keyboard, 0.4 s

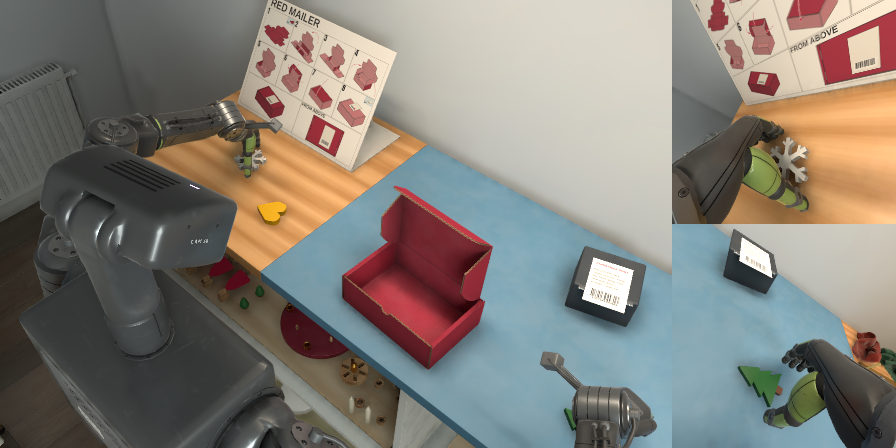R 435 987 491, -1 100 1, 84 0 55, 75, tips 15 1 124, 21 91 126, 4 92 125, -12 92 122, -27 94 108. L -210 1020 1226, 1 100 2, -8 2 -100, 96, tips 15 10 124, 21 -103 125, 4 -104 125, -12 -104 122, -28 -102 104. Base. Camera 1893, 0 72 70, 100 0 0

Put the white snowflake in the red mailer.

L> a1 r3 w1 x31 thumb 0 -16 0 index 1 15 -1 middle 0 14 0 ring 0 16 0 little 0 16 4
